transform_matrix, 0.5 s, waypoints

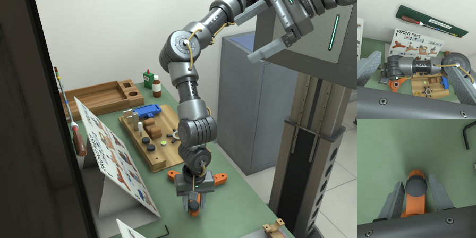R 542 -68 45, -1 -1 -100, 81 -59 0, 41. L 482 26 591, 51 -65 -56, -57 -75 34, 110. Base. Camera 1062 406 843, -58 -59 -56, -71 71 -2
right matrix: 0.591 0.807 -0.007 0.542 0.807 -0.591 -0.008 -0.068 -0.010 -0.001 -1.000 0.045; gripper: 0.041
left matrix: 0.642 -0.572 0.512 0.482 -0.145 -0.745 -0.651 0.026 0.753 0.344 -0.561 0.591; gripper: 0.110
base: 0.000 0.000 0.000

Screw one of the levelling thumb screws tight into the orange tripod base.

right matrix: 0.121 0.993 -0.002 0.542 0.993 -0.121 -0.011 -0.067 -0.011 -0.001 -1.000 0.045; gripper: 0.020
left matrix: 0.642 -0.572 0.511 0.482 -0.145 -0.745 -0.651 0.027 0.753 0.343 -0.561 0.590
